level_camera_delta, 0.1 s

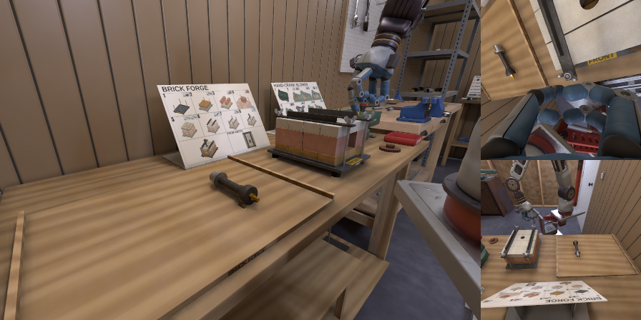R 314 69 615, -34 93 -11, 87 36 34, 0, tips 0 0 147, 18 11 109, -18 11 109, -18 -11 109. Base. Camera 1096, 0 34 94, 100 1 0

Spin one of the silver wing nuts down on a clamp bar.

R501503497510470511500t500500500i500500500m500500500r500500500 B500500500
